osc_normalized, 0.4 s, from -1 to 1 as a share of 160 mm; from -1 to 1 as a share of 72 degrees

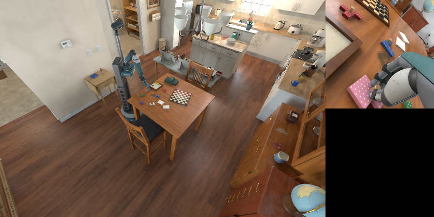R 428 -301 34, 0 0 -100, 76 -65 0, 4, tips 16 37 124, 24 56 125, 6 57 125. Base. Camera 741 -1996 1535, -3 65 -76, 100 5 1

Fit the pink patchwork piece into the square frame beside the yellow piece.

[0.282, 0.155, 0.199, -0.009, 0.008, 0.102, 1.00, 0.000, 0.000, 0.000, 0.000, 0.000, 0.000, 0.000, 0.000, 0.000, 0.000, 0.000, 0.000]
